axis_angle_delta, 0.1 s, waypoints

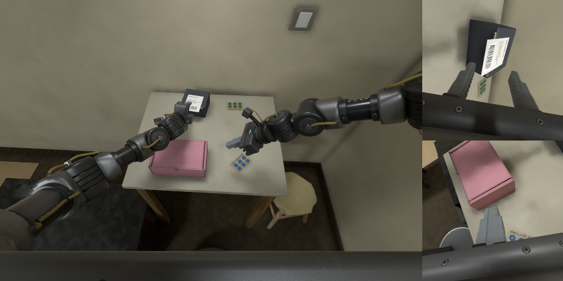R 522 -68 161, 15 69 -71, 95 -31 -10, 0. L 728 99 116, 84 -18 -52, 50 -13 86, 54. Base. Head 0 56. Camera 121 -1 788, 56 0 -83, 0 -100 0

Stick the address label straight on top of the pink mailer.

right position: 0.0 0.1 0.0; rotation: 0.36 0.61 -0.70 0.6; gripper: 0.0
left position: 0.3 0.0 0.0; rotation: -0.75 -0.25 0.61 1.6
base: 0.0 0.0 -0.1
head: 0.4 -0.9
